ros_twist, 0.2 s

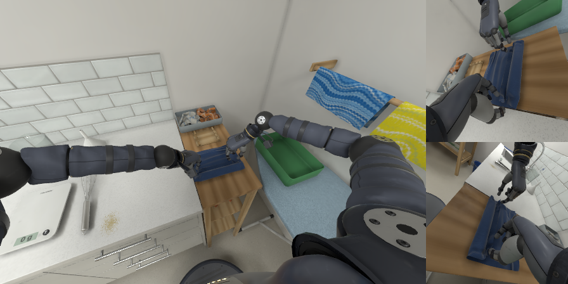R 501 -271 957, 0 0 -100, 21 98 0, 15, tips 15 26 124, 15 68 125, 6 44 74, -10 41 66, -22 39 60. L 501 -75 951, 0 0 -100, -57 82 0, 15, tips 15 -26 124, 15 -68 125, 6 -43 75, -10 -40 66, -21 -40 59. Base. Head -20 46. Camera 126 -28 1509, 66 -24 -72, -34 -94 0

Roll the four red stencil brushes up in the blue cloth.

right_twist: {linear: {x: -0.010, y: -0.021, z: 0.019}, angular: {x: 0.02, y: -0.01, z: -0.37}}
right_gripper: {position: 0.014}
right_thumb: {thumb_x: 0.000, thumb_y: 0.000, thumb_z: 0.000}
right_index: {index_x: 0.000, index_y: 0.000, index_z: 0.000}
right_middle: {middle_x: 0.000, middle_y: 0.000, middle_z: 0.000}
right_ring: {ring_x: 0.000, ring_y: 0.000, ring_z: 0.000}
right_little: {little_x: 0.000, little_y: 0.000, little_z: 0.000}
left_twist: {linear: {x: -0.005, y: -0.001, z: 0.025}, angular: {x: 0.00, y: 0.00, z: 0.20}}
left_gripper: {position: 0.015}
left_thumb: {thumb_x: 0.000, thumb_y: 0.000, thumb_z: 0.000}
left_index: {index_x: 0.000, index_y: 0.000, index_z: 0.000}
left_middle: {middle_x: 0.000, middle_y: 0.000, middle_z: 0.000}
left_ring: {ring_x: 0.000, ring_y: 0.000, ring_z: 0.000}
left_little: {little_x: 0.000, little_y: 0.000, little_z: 0.000}
cmd_vel: {linear: {x: 0.000, y: 0.000}, angular: {z: 0.00}}
head: {pan: 0.00, tilt: 0.00}
